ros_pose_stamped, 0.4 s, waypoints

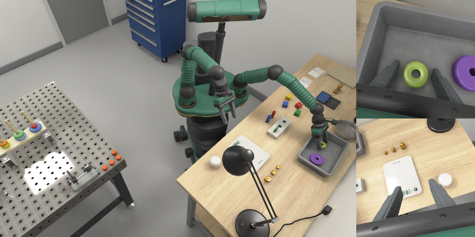R 481 -89 1193, 49 20 -85, 38 -92 0, 56. L 634 508 923, 47 26 -84, 48 -88 0, 68. Base. Camera 1163 -545 2178, -60 15 -78, 26 97 -1
right_pose: {position: {x: 0.4809, y: -0.0893, z: 1.1931}, orientation: {x: -0.943, y: -0.187, z: -0.270, w: 0.055}}
right_gripper: {position: 0.0561}
left_pose: {position: {x: 0.6338, y: 0.5077, z: 0.9229}, orientation: {x: -0.930, y: -0.236, z: -0.272, w: 0.071}}
left_gripper: {position: 0.0675}
base: {forward: 0.0000, left: 0.0000, turn_left: 0.000}

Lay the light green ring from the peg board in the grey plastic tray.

right_pose: {position: {x: 0.4809, y: -0.0896, z: 1.1931}, orientation: {x: -0.943, y: -0.187, z: -0.270, w: 0.055}}
left_pose: {position: {x: 0.6327, y: 0.5064, z: 0.9366}, orientation: {x: -0.930, y: -0.236, z: -0.272, w: 0.071}}
base: {forward: -0.0001, left: 0.0002, turn_left: 0.000}
